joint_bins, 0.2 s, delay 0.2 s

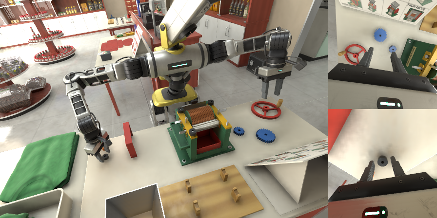R joints 109 101 -126 118 -102 76 -44, 284 -447 27, 0 0 -100, 89 -46 0, 46. L joints 129 83 -107 128 -82 96 48, 344 327 233, 20 1 -98, 4 -100 0, 50. Torso joints 379. Base. Camera 809 -192 661, -77 10 -63, 21 97 -11

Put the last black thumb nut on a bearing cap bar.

128 128 128 128 128 128 128 13 128 128 128 128 128 128 128 116 128 128 128 128
